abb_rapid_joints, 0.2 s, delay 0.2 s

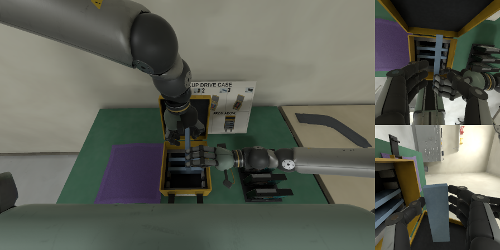R joints 68 67 -119 133 6 21 43, 302 -13 1028, 0 99 -12, -2 12 99, 43, tips 0 -32 145, 23 28 146, 0 29 147, -23 29 147. L joints 127 19 -105 129 -60 23 -65, 358 5 1106, 0 -11 -99, 2 -99 11, 38, tips 0 29 145, 23 -26 146, 0 -27 146, -23 -27 146. Torso joints 790. Base. Head 0 55. Camera 126 -1 1505, 57 0 -82, 0 -100 0
T_ROB_R: MoveAbsJ [68.3,67.3,-119.1,133.3,6.3,21.2,43.0], vmax, fine, tool0;
T_ROB_R: g_MoveTo 43.4;
T_ROB_R: Set_thumb [0.0,-32.4,144.8];
T_ROB_R: Set_index [23.0,28.2,146.3];
T_ROB_R: Set_middle [0.0,28.8,146.7];
T_ROB_R: Set_ring [-23.0,29.1,146.6];
T_ROB_L: MoveAbsJ [126.5,18.5,-104.9,128.7,-59.6,22.8,-65.3], vmax, fine, tool0;
T_ROB_L: g_MoveTo 38.1;
T_ROB_L: Set_thumb [0.0,28.6,144.7];
T_ROB_L: Set_index [23.0,-26.4,146.1];
T_ROB_L: Set_middle [0.0,-27.2,146.3];
T_ROB_L: Set_ring [-23.0,-27.3,146.3];
Set_torso [789.6];
Set_base [0.0,0.0,0.0];
Set_head [0.0,55.0];

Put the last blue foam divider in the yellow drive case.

T_ROB_R: MoveAbsJ [68.2,67.2,-119.1,133.0,6.4,21.3,42.9], vmax, fine, tool0;
T_ROB_R: g_MoveTo 28.9;
T_ROB_R: Set_thumb [0.0,-29.7,144.2];
T_ROB_R: Set_index [23.0,26.4,145.6];
T_ROB_R: Set_middle [0.0,27.8,145.7];
T_ROB_R: Set_ring [-23.0,27.1,146.7];
T_ROB_L: g_MoveTo 38.3;
T_ROB_L: Set_thumb [0.0,28.8,144.7];
T_ROB_L: Set_index [23.0,-26.6,146.0];
T_ROB_L: Set_middle [0.0,-27.3,146.2];
T_ROB_L: Set_ring [-23.0,-27.4,146.2];
Set_base [0.0,-0.1,0.0];
